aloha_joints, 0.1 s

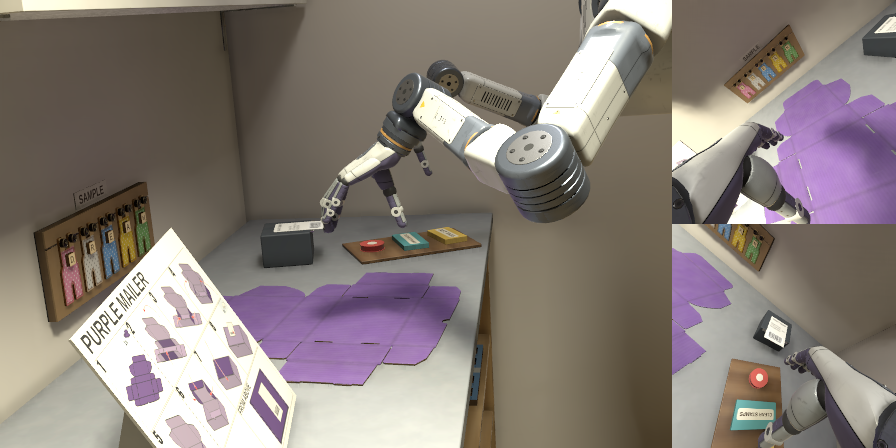R joints 6 39 -4 118 31 -80 21, 502 -321 983, 0 0 -100, 100 0 0, 96, tips 15 -12 123, 21 106 124, 4 106 125, -13 107 122, -28 104 102. L joints 35 46 -49 124 26 -85 57, 497 188 996, 0 0 -100, -100 0 0, 96, tips 15 12 123, 21 -106 124, 4 -106 125, -13 -107 122, -28 -104 102. Torso joints 816. Base. Camera 248 1571 1335, 21 -95 -23, -98 -19 -8
[0.603, 0.806, -0.853, 2.156, 0.460, -1.477, 0.993, 1.00, 0.015, 0.012, 0.123, 0.021, -0.106, 0.124, 0.004, -0.106, 0.125, -0.013, -0.107, 0.122, -0.028, -0.104, 0.102, 0.110, 0.686, -0.074, 2.058, 0.539, -1.396, 0.360, 1.00, 0.015, -0.012, 0.123, 0.021, 0.106, 0.124, 0.004, 0.106, 0.125, -0.013, 0.107, 0.122, -0.028, 0.104, 0.102, 0.816, 0.000, 0.000, 0.000]

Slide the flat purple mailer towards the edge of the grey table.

[0.610, 0.792, -0.861, 2.160, 0.451, -1.495, 0.996, 1.00, 0.015, 0.012, 0.123, 0.021, -0.106, 0.124, 0.004, -0.106, 0.125, -0.013, -0.107, 0.122, -0.028, -0.104, 0.102, 0.099, 0.692, -0.060, 2.054, 0.552, -1.384, 0.353, 1.00, 0.015, -0.012, 0.123, 0.021, 0.106, 0.124, 0.004, 0.106, 0.125, -0.013, 0.107, 0.122, -0.028, 0.104, 0.102, 0.816, 0.000, 0.015, 0.000]
